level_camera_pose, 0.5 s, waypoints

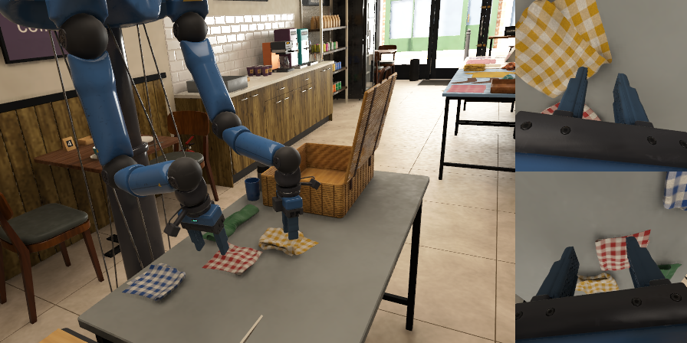R -154 508 868, 13 97 23, -91 2 42, 61. L 54 572 1028, 0 100 0, 26 0 -97, 35. Base. Camera 1451, -3 34 94, 100 7 0
R462627467513597523409502542061 L514643507500600500526500403035 B500500500

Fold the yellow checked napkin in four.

R462627467513597522410503542061 L515645506499600499473499404035
